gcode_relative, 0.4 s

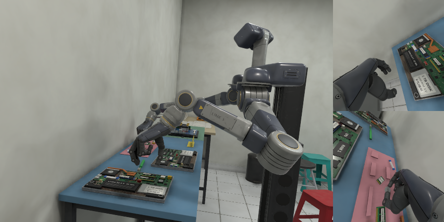R 630 -253 35, 1 0 -100, 43 90 1, 6, tips 18 31 106, 18 61 108, 7 45 65, -10 42 58, -22 41 52. L 434 427 152, 0 0 -100, -98 -20 0, 52, tips 15 -13 124, 24 -80 125, 7 -80 125, -10 -40 66, -22 -39 60. Base. Camera 260 1132 404, 17 -98 -11, -98 -18 7

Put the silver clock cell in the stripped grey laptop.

T1 G91 G1 X-41.2 Y13.1 Z5.4 A0.5 B-0.4 C-14.0 S0.0
T2 G91 G1 X0.0 Y0.0 Z0.0 A0.0 B0.0 C0.0 S52.0
